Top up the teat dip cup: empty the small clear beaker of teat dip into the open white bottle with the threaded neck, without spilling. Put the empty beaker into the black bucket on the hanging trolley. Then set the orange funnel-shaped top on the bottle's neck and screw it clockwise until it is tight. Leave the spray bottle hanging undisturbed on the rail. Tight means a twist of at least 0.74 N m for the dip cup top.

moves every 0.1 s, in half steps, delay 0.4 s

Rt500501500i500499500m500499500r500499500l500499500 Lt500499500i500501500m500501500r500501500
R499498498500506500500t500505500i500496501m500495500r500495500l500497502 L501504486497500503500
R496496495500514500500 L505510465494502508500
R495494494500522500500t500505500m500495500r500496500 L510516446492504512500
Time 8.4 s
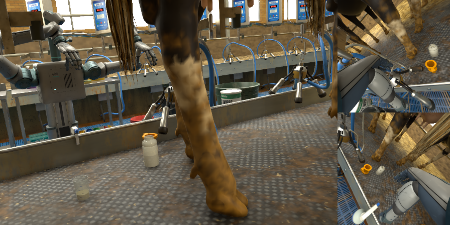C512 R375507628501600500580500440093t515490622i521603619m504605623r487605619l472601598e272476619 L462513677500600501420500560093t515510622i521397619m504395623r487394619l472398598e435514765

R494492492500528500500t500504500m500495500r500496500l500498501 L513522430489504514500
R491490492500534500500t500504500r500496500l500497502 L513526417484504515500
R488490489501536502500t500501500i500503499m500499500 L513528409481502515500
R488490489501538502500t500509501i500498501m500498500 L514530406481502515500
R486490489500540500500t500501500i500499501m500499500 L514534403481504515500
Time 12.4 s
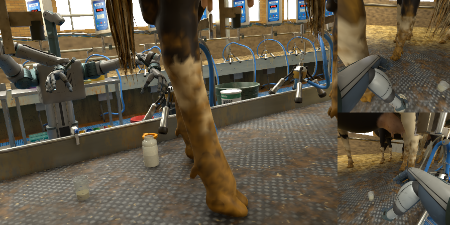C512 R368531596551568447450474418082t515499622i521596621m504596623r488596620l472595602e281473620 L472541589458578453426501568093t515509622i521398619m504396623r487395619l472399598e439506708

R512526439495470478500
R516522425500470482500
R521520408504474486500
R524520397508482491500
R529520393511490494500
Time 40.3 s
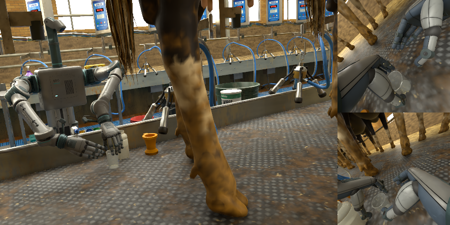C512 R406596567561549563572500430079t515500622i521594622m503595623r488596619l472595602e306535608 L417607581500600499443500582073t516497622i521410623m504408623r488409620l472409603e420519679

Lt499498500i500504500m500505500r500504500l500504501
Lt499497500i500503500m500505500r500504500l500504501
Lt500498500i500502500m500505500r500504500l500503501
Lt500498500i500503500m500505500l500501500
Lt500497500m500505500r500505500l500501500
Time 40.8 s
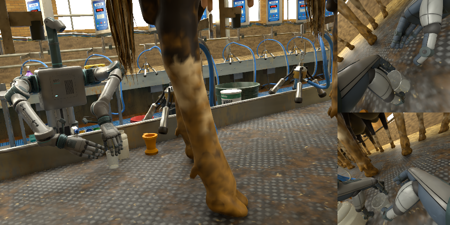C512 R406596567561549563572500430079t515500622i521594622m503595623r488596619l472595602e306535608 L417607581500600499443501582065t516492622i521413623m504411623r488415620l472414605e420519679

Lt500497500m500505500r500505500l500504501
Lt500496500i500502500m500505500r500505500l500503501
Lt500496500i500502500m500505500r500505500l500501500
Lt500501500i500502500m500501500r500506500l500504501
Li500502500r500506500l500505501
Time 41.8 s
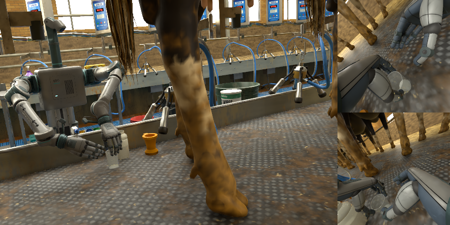C512 R406596567561549563572500430079t515500622i521594622m503595623r488596619l472595602e306535608 L417607581500600499443501582052t515488622i521421623m504420623r488428620l472423607e420518679

Lt500495500i500503500m500501500l500499500
Lt500489498i500505499m500503499
Lt501484497i500507499m500504499
Li500509499r500501500
Lt500488498m500504499
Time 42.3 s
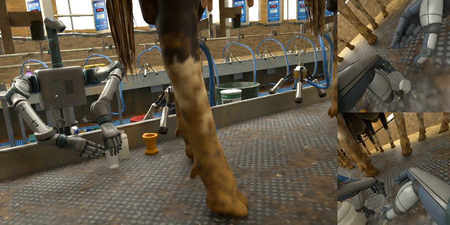C512 R406596567561549563572500430079t515500622i521594622m503595623r488596619l472595602e306535608 L417607581500600499443501582051t515489623i521425623m504421623r488430619l472430608e420518679

Li499510499m500505499r500502500
Lr500503500
hold
L500496500e505506503
L501474502501500502500
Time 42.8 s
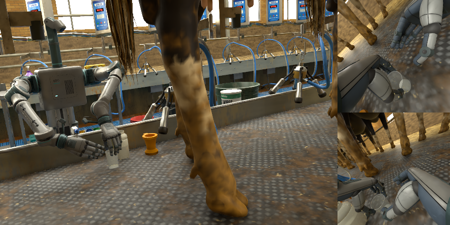C512 R406596567561549563572500430079t515500622i521594622m503595623r488596619l472595602e306535608 L417607581500600499443501582048t516485622i521423623m504421623r487429619l473428608e420519679

L502450506500500503500
L501428514497500505500
L500418528496498508500
L504414546495498512500e539452566
L505412560491496518500e547456586
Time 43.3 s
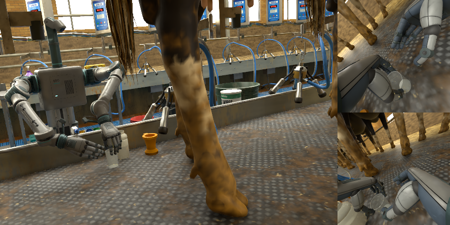C512 R407596567561549563572500430079t515500622i521594622m503595623r488596619l472595602e306535608 L417604582499600500443500582048t516486622i521424623m504421623r487429620l473428608e421516681

L507418572489496522500e548464600
L506422580489496524500e547476611
L510432588490494526500e544492619
L515442591490490526500
L522450593491488523500
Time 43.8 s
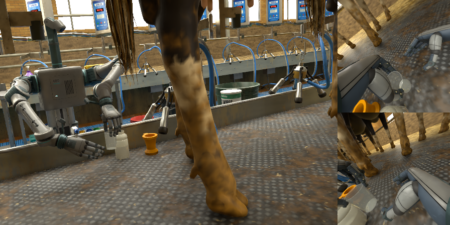C512 R406596567561549563572500430079t515500622i521594622m503595623r488596619l472595602e306535608 L418582593488599493441499581048t516486622i521424623m504421623r487429620l473428608e431504700

L529454598494486521500
L533460600495484519500
L534464599495482519500t498488498r501502499
L537470599497480518500
L541476601500480516500
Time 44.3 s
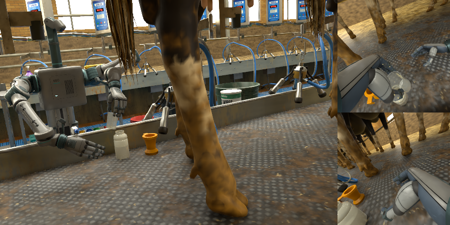C512 R406596567561549563572500430079t515500622i521594622m503595623r488596619l472595602e306535608 L422565616468593481435493576048t516486622i521424623m504421623r487429620l473428608e440505733

L543480599501480514500
L545480600501478514500
L545482600501478514500
L547484601504478515500
L545484600507478512500
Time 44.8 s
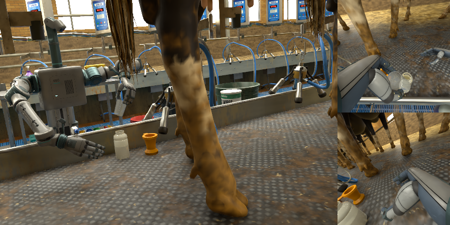C512 R406596567561549563572500430079t515500622i521594622m503595623r488596619l472595602e306535608 L432556643458586471424484563048t515486622i521424623m504421623r488429619l473428608e436525763

L545484600507480512500t501488498m501504500
L545484603510480512500
L544482601512482511500
L544482601515482509500
L543484599518484509500
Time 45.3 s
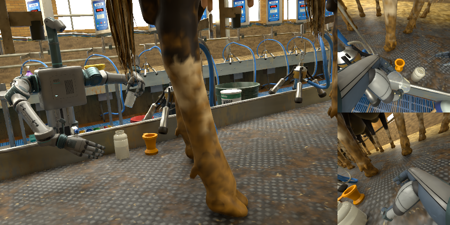C512 R406596567561549563572500430079t515500622i521594622m503595623r488596619l472595602e306535608 L443550669455581463415474547048t515486622i521424623m504421623r488429619l473428608e425546777

L543484599520484509500
L545484603522484508500
L550488599524484507500
L556494597525482508500e500470510
L559500591526480510500e507474502
